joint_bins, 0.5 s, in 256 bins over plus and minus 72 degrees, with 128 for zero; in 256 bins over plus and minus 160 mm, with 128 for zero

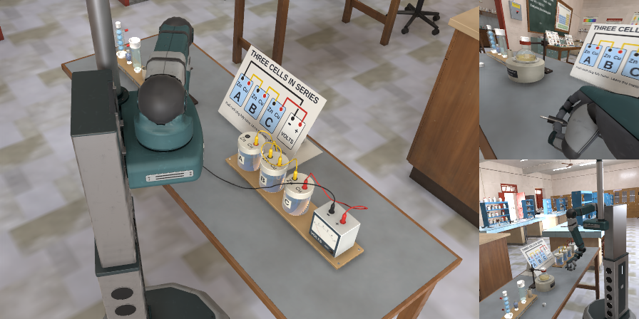R joints -77 88 113 -69 47, 117 411 36, -36 41 -84, 75 66 0, 1, tips 17 35 106, 19 56 108, 7 45 63. Torso joints 888. Base. Camera -8 -966 1293, 19 70 -69, 97 -22 5

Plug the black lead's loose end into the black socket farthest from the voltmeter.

129 104 140 149 106 0 128 128 128 128 128 128 128 128 128 128 128 128 128
